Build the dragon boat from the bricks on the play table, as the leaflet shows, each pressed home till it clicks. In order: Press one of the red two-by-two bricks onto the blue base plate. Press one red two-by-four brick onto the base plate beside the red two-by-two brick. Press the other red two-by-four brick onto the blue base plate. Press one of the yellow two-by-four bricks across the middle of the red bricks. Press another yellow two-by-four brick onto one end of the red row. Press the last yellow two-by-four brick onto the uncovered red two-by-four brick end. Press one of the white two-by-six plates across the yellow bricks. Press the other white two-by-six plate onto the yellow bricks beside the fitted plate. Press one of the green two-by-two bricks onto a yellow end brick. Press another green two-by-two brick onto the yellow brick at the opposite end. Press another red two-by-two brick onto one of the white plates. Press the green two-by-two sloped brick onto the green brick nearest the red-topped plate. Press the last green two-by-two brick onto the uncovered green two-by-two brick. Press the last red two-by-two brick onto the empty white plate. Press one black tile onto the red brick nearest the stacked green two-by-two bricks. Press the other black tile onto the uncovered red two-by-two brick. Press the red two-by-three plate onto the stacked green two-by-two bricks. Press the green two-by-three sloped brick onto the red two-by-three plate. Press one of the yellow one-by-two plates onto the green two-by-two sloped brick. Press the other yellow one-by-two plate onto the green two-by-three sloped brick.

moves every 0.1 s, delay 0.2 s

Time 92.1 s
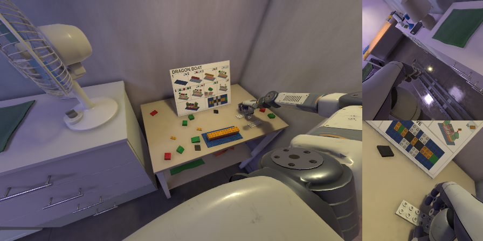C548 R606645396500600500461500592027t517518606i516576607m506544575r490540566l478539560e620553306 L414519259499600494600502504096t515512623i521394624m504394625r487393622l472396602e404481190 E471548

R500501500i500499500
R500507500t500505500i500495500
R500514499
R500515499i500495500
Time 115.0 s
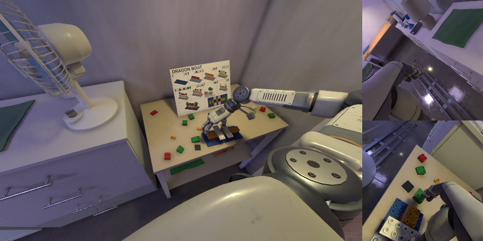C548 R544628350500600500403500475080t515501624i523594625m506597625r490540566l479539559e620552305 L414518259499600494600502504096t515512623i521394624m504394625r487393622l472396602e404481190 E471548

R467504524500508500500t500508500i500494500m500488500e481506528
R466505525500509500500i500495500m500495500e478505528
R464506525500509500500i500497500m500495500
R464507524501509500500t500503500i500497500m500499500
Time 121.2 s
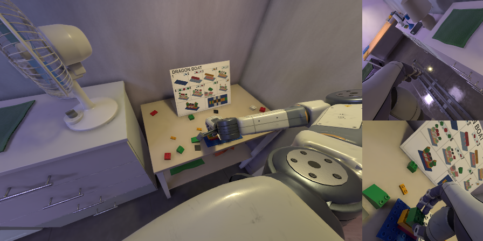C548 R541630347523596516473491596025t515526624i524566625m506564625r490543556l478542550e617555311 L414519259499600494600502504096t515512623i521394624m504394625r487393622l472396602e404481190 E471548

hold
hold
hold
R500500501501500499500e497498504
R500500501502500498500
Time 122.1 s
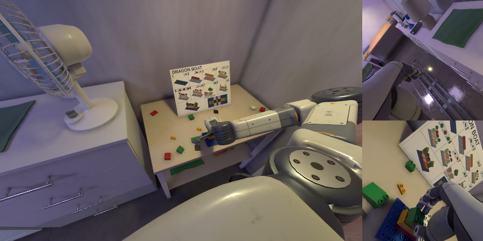C548 R541631348528594521472487595025t515526624i524566625m506564625r490543556l478542550e612558316 L414519259499600494600502504096t515512623i521394624m504394625r487393622l472396602e404481190 E471548

R501502501
R502502500
R502502499
R501502498
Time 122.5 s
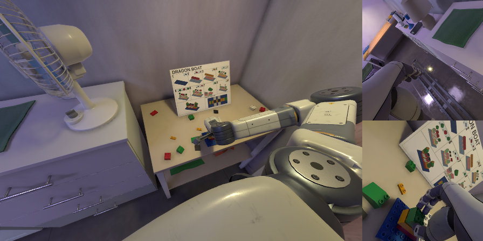C548 R541631348528594521472487595025t515526624i524566625m506564625r490543556l478542550e612558316 L414519259499600494600502504096t515512623i521394624m504394625r487393622l472396602e404481190 E471548

R499502498t503523493i498485496
R498502500
R499502501
R500502502
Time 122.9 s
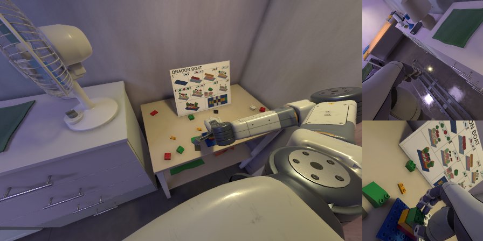C548 R541631347529594521472487595025t515526624i523567625m506564625r490543556l478542550e612558316 L414519259499600494600502504096t515512623i521394624m504394625r487393622l472396602e404481190 E471548

R501503502
R501503500
R502506499
R502508499
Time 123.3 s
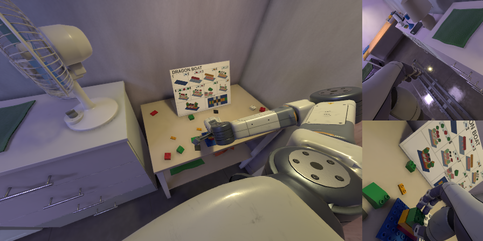C548 R541631348528594521472487595025t515526624i523566626m506564625r490543556l478542550e612558317 L414519259499600494600502504096t515512623i521394624m504394625r487393622l472396602e404481190 E471548

R502511498
R502512498
R503512499499501499500
R503511499t503524493i499487496m500489497
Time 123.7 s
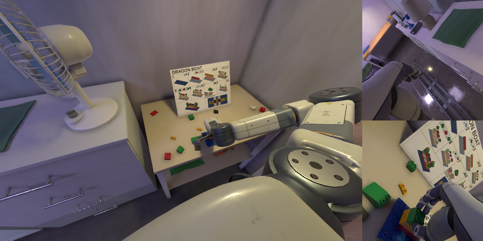C548 R541632348528593522472486595025t514526624i523566626m505565624r490543556l478542550e612558317 L414519259499600494600502504096t515512623i521394624m504394625r487393622l472396602e404481190 E471548

R503508499
R503506500
R503505500
R502505500498500500500
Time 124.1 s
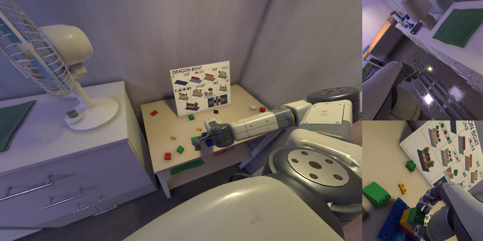C548 R541632348529593522473486595025t514526624i524567626m505565624r490543556l478542550e611559318 L414519259499600494600502504096t515512623i521394624m504394625r487393622l472396602e404481190 E471548

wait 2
R502505500t501512497i499493498m500494498
R502503500t500501500i500500501m500499500
R502502500t500498500i500502500m500502500
R502501500t500496500i500504500m500504500
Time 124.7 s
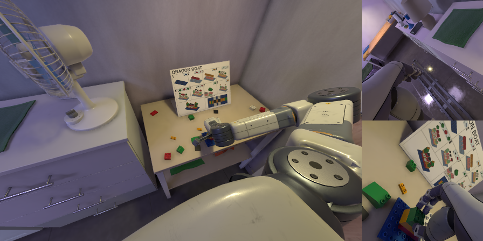C548 R541632348529593522473486595025t514526624i524567626m506565624r490543556l478542550e612558317 L414519259499600494600502504096t515512623i521394624m504394625r487393622l472396602e404481190 E471548

R502500500t500490500i500511499m500512501r500499502l500499501
R501497500t500488500i500512499m500515500r500500504l501498505
R500489500t500493500i500508499m500510500r500499504l500498504
R498482502i500502500r500497504l501498506
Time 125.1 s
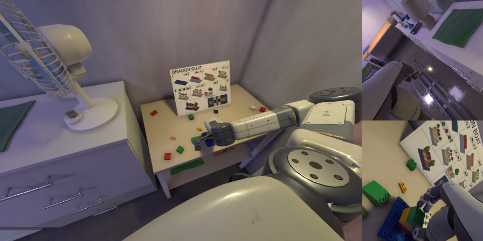C548 R541632347529593521473487595040t514519624i524575626m506573625r490542557l478541551e612558316 L414519259499600494600502504096t515512623i521394624m504394625r487393622l472396602e404481190 E471548

R493479513498499503500r500498504
R486481526496497505500r500499505l501500504
R481489537495496507500m501499501l500500502
R477500542494496509500
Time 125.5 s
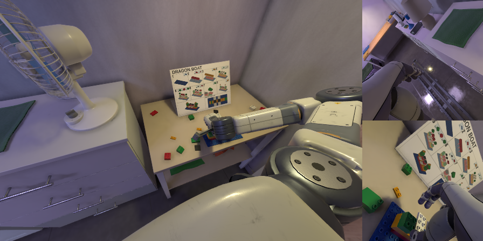C548 R539625351527594519472488595051t514514624i524580625m506580625r490540563l479539558e613556315 L414519259499600494600502504096t515512623i521394624m504394625r487393622l472396602e404481190 E471548

R476509544493496509500r500500501l500500501
R476513544494495509500e483499519
R476516543494495509500e482500519
R477517543494496508500
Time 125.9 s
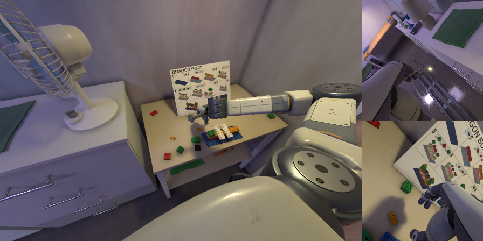C548 R530626367515598511468494594050t514514624i524579626m507579626r490540566l478539559e610556319 L414519259499600494600502504096t515512623i521394624m504394625r487393622l472396602e404481190 E471548

R480519538494496507500
R482518534495497506500
R487517525496497505500
R490514517497498504500
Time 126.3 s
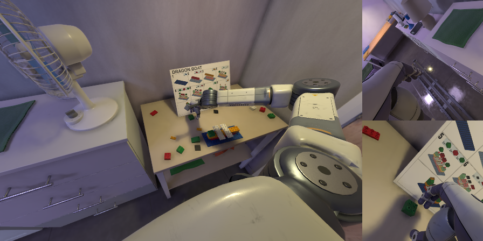C548 R521632383504600503462498593050t514514624i524579626m507579626r490540566l479539560e602557327 L414519259499600494600502504096t515512623i521394624m504394625r487393622l472396602e404481190 E471548

R496509508
hold
hold
R500500500
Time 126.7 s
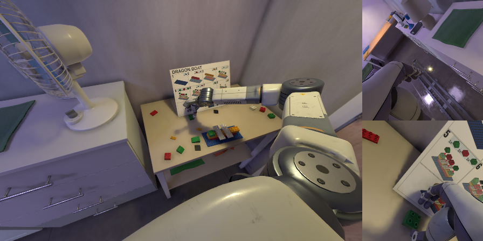C548 R517637389500600500460500592050t514514624i524579626m507579626r490540566l479539560e596559331 L414519259499600494600502504096t515512623i521394624m504394625r487393622l472396602e404481190 E471548

hold
R500506500t501505501i500495500m500494500
R500515499
R500520499i500494500m500494500
R500517500t500504500i500494500m500494500
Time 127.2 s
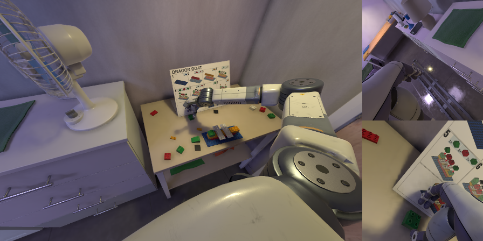C548 R517638389500600500460500592048t515515624i524579626m507578626r490540566l479539560e596559331 L414519259499600494600502504096t515512623i521394624m504394625r487393622l472396602e404481190 E471548

R500511500t500505500i500494500m500494500
Rt500505500i500494500m500494500
R500501500t500505500i500494500m500494500
Rt500502500i500494500m500497500e498496502
